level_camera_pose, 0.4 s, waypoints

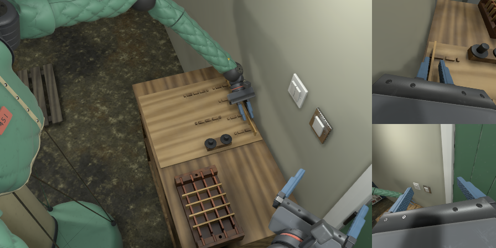R 263 594 266, 63 12 76, 77 -7 -63, 110. L 275 1236 919, 32 57 -76, -94 12 -31, 24. Camera 1285, 0 81 58, 100 0 0
R566648317563512576577493437110 L569809480532557424406512469024

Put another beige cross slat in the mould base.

R566648316563512576577493437110 L569809480532556424406513469000
